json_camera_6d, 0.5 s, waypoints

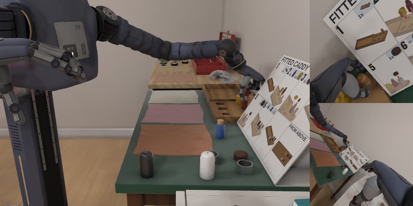R -179 -12 461, 46 75 48, 74 -62 26, 96, tips 15 -12 123, 21 106 124, 4 106 125, -13 107 122, -28 104 102. L 382 -18 1075, 3 96 29, -100 1 7, 58, tips 15 -10 124, 24 -82 126, 6 -83 125, -10 -40 66, -22 -39 60. Base. Camera 1150, -3 -96 -29
{"right": {"position": [-0.179, -0.012, 0.461], "rotation": [-0.494, -0.240, 0.836, 0.740, -0.621, 0.259], "gripper": 0.096, "thumb": [0.015, -0.012, 0.123], "index": [0.021, 0.106, 0.124], "middle": [0.004, 0.106, 0.125], "ring": [-0.013, 0.107, 0.122], "little": [-0.028, 0.104, 0.102]}, "left": {"position": [0.382, -0.018, 1.075], "rotation": [-0.064, 0.294, -0.954, -0.997, 0.011, 0.070], "gripper": 0.058, "thumb": [0.015, -0.010, 0.124], "index": [0.024, -0.082, 0.126], "middle": [0.006, -0.083, 0.125], "ring": [-0.010, -0.040, 0.066], "little": [-0.022, -0.039, 0.060]}, "base": [0.000, 0.000, 0.000]}

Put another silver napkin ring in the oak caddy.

{"right": {"position": [-0.179, -0.012, 0.461], "rotation": [-0.494, -0.240, 0.836, 0.740, -0.621, 0.259], "gripper": 0.096, "thumb": [0.015, -0.012, 0.123], "index": [0.021, 0.106, 0.124], "middle": [0.004, 0.106, 0.125], "ring": [-0.013, 0.107, 0.122], "little": [-0.028, 0.104, 0.102]}, "left": {"position": [0.381, -0.068, 1.060], "rotation": [-0.064, 0.295, -0.953, -0.997, 0.009, 0.070], "gripper": 0.057, "thumb": [0.015, -0.011, 0.124], "index": [0.024, -0.082, 0.126], "middle": [0.006, -0.083, 0.125], "ring": [-0.010, -0.040, 0.065], "little": [-0.022, -0.039, 0.060]}, "base": [0.000, 0.000, 0.000]}
